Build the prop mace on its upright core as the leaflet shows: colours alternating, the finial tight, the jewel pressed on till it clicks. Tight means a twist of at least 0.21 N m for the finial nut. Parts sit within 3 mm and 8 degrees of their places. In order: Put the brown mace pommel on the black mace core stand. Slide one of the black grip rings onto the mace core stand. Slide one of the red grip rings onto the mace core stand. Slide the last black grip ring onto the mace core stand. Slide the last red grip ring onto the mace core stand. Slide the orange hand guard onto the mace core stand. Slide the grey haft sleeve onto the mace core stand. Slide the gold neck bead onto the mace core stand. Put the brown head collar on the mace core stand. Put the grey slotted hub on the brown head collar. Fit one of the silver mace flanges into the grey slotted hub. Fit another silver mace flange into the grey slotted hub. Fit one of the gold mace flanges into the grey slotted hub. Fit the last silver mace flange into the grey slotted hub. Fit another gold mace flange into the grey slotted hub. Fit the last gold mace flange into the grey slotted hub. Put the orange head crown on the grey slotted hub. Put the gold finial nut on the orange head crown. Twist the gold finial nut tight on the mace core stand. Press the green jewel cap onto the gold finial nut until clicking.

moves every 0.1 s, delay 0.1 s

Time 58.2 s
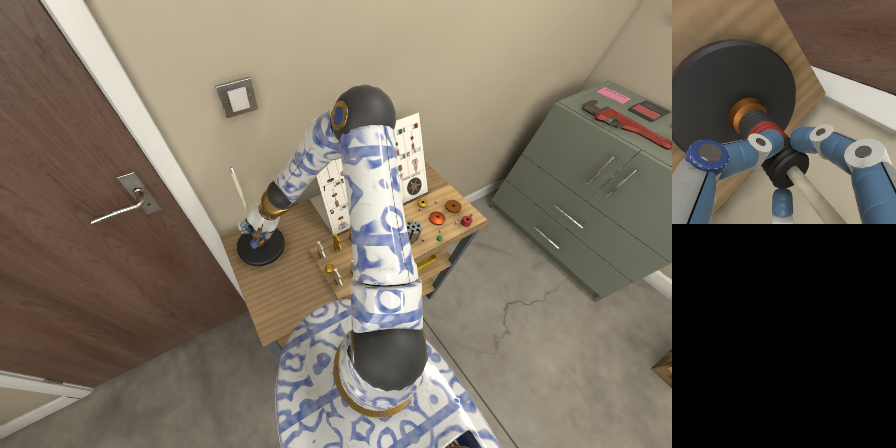C554 R436688377450585515434452558036t500491646i512508646m452526649e510568348 E471554

R523488489t500499501
R537485489500501500500i501500500m500501499
R550487495500503500500t500499500
R557491502499505500500m500501498
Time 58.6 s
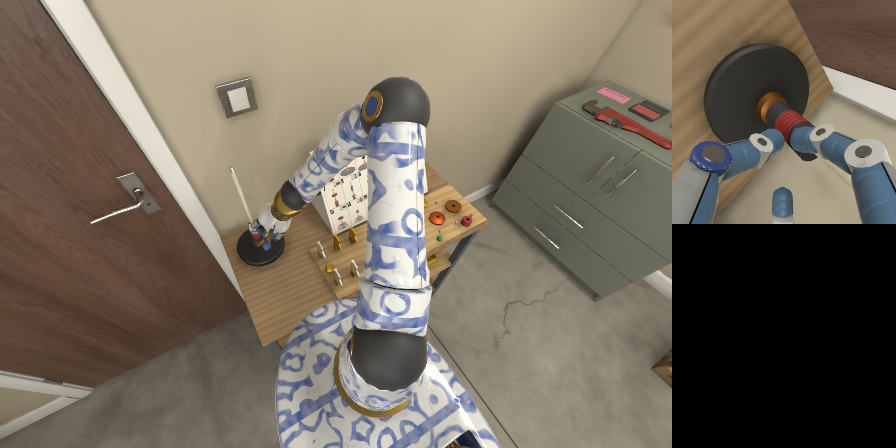C554 R448683373451585516435451559036t500491647i512508646m452526648e521564345 E471554

R561497509499507500500m499501499
R561501513499508500500i501500500
R561503516499508501500
R560503516499508501500
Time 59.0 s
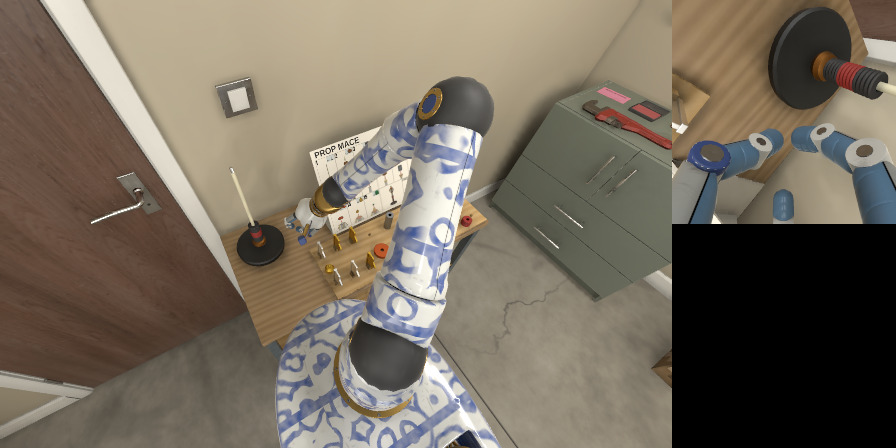C554 R473682378452585521442452566037t500491647i513508646m452527647e540561340 E471554

R560503516499508500500e517496488
R561503516499509500500
R560502517499509500500
R560502516499508500500
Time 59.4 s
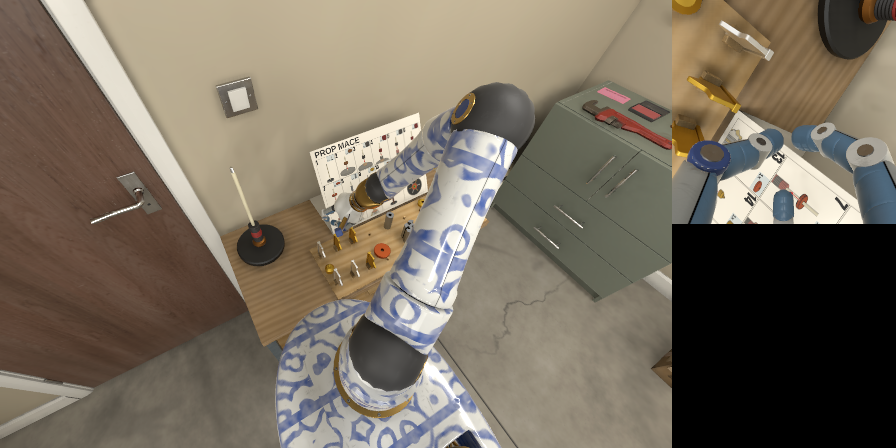C554 R499683386454585525452452573038t500491647i513508646m451527647e550560334 E471554

R560503516499509500500
R561504515499509500500
R560504514500509500500
R560504514500509500500
